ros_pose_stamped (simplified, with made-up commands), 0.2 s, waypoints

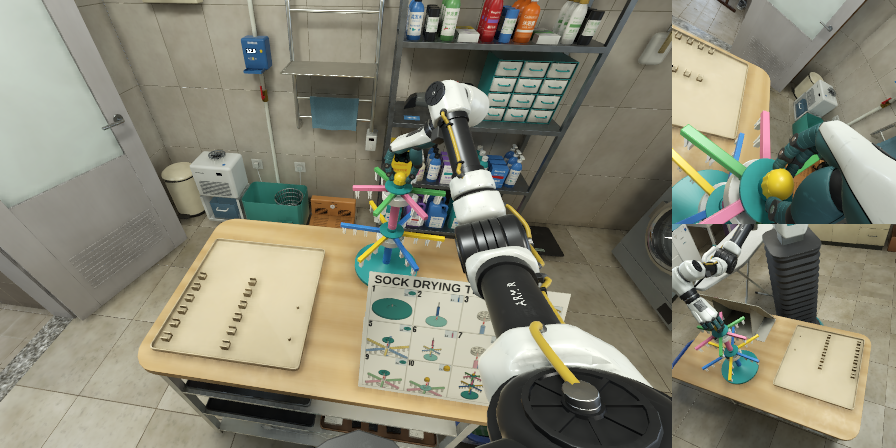R 545 -518 365, -1 0 -100, 87 49 -1, 25, tips 14 27 124, 23 66 125, 6 66 124, -10 41 64, -22 39 58. Base. Head -30 42. Camera 66 -48 790, 64 -37 -67, -50 -87 0
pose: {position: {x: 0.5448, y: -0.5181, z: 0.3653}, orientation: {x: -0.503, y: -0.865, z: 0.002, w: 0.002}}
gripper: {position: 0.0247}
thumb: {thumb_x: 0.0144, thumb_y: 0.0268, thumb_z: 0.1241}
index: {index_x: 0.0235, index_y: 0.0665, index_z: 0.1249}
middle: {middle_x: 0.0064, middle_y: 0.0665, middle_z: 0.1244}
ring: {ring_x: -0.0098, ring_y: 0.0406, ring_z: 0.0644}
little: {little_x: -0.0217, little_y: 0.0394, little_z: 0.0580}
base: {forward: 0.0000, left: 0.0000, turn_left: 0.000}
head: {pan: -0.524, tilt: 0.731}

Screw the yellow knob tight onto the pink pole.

pose: {position: {x: 0.5442, y: -0.5186, z: 0.3653}, orientation: {x: -0.658, y: -0.753, z: 0.001, w: -0.001}}
gripper: {position: 0.0088}
thumb: {thumb_x: 0.0174, thumb_y: 0.0528, thumb_z: 0.1151}
index: {index_x: 0.0225, index_y: 0.0565, index_z: 0.1219}
middle: {middle_x: 0.0054, middle_y: 0.0554, middle_z: 0.1204}
ring: {ring_x: -0.0098, ring_y: 0.0406, ring_z: 0.0613}
little: {little_x: -0.0205, little_y: 0.0393, little_z: 0.0561}
base: {forward: 0.0001, left: 0.0001, turn_left: 0.000}
